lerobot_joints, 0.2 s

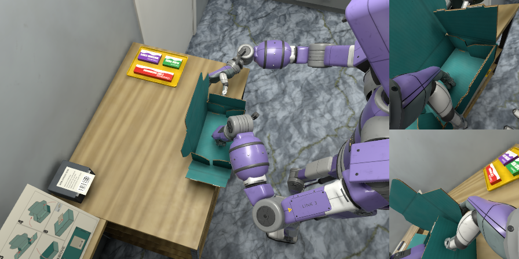R joints 40 36 -28 72 116 -50 8, 526 -131 966, -14 97 -21, 98 10 -18, 56, tips 15 14 124, 21 84 125, 4 85 125, -13 79 122. L joints 56 23 -61 100 37 -88 38, 418 24 891, -31 12 -94, -87 36 34, 80, tips 16 5 124, 23 -89 125, 6 -91 125, -10 -40 64. Torso joints 510. Base. Camera 379 555 1994, 15 -45 -88, -96 -29 -2
{"right_j1.pos": 40.3, "right_j2.pos": 36.1, "right_j3.pos": -28.3, "right_j4.pos": 71.8, "right_j5.pos": 116.2, "right_j6.pos": -50.0, "right_j7.pos": 7.7, "right_grip.pos": 58, "right_thumb_x.pos": 14.6, "right_thumb_y.pos": 13.7, "right_thumb_z.pos": 124.2, "right_index_x.pos": 21.2, "right_index_y.pos": 84.3, "right_index_z.pos": 125.3, "right_middle_x.pos": 4.2, "right_middle_y.pos": 85.4, "right_middle_z.pos": 125.3, "right_ring_x.pos": -12.5, "right_ring_y.pos": 79.5, "right_ring_z.pos": 121.5, "left_j1.pos": 56.2, "left_j2.pos": 23.1, "left_j3.pos": -60.6, "left_j4.pos": 100.4, "left_j5.pos": 37.3, "left_j6.pos": -87.6, "left_j7.pos": 38.1, "left_grip.pos": 83, "left_thumb_x.pos": 15.5, "left_thumb_y.pos": 4.6, "left_thumb_z.pos": 123.7, "left_index_x.pos": 23.0, "left_index_y.pos": -89.5, "left_index_z.pos": 125.1, "left_middle_x.pos": 5.9, "left_middle_y.pos": -90.7, "left_middle_z.pos": 124.8, "left_ring_x.pos": -10.0, "left_ring_y.pos": -40.0, "left_ring_z.pos": 64.5, "t1.pos": 509.9, "forward.pos": 0.0, "left.pos": 0.0, "turn_left.pos": 0.0}

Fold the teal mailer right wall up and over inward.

{"right_j1.pos": 40.5, "right_j2.pos": 36.2, "right_j3.pos": -28.3, "right_j4.pos": 72.0, "right_j5.pos": 116.1, "right_j6.pos": -50.0, "right_j7.pos": 8.0, "right_grip.pos": 58, "right_thumb_x.pos": 14.9, "right_thumb_y.pos": 12.6, "right_thumb_z.pos": 124.3, "right_index_x.pos": 21.3, "right_index_y.pos": 84.0, "right_index_z.pos": 125.3, "right_middle_x.pos": 4.3, "right_middle_y.pos": 84.6, "right_middle_z.pos": 125.3, "right_ring_x.pos": -12.6, "right_ring_y.pos": 79.2, "right_ring_z.pos": 121.5, "left_j1.pos": 56.0, "left_j2.pos": 22.6, "left_j3.pos": -61.2, "left_j4.pos": 98.4, "left_j5.pos": 38.0, "left_j6.pos": -88.0, "left_j7.pos": 37.4, "left_grip.pos": 79, "left_thumb_x.pos": 15.4, "left_thumb_y.pos": -0.8, "left_thumb_z.pos": 124.8, "left_index_x.pos": 23.2, "left_index_y.pos": -91.7, "left_index_z.pos": 125.3, "left_middle_x.pos": 6.0, "left_middle_y.pos": -91.8, "left_middle_z.pos": 125.2, "left_ring_x.pos": -10.1, "left_ring_y.pos": -39.9, "left_ring_z.pos": 64.5, "t1.pos": 509.1, "forward.pos": 0.0, "left.pos": 0.0, "turn_left.pos": 0.0}
